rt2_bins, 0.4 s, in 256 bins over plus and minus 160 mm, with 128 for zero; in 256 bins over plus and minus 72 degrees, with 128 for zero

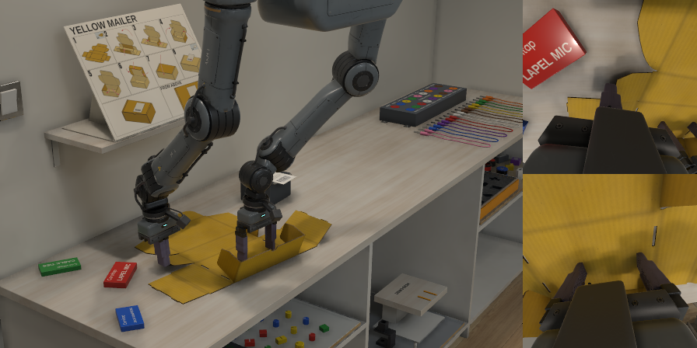R 256 -32 15, 0 0 -100, 0 -100 0, 93. L 368 189 27, -1 -10 -100, -4 -99 10, 0. Base. Camera -1129 1363 969, 65 -67 -35, -72 -70 -1

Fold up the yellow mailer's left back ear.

0 128 128 128 128 128 128 1 127 114 152 105 129 128 255 128 128 128
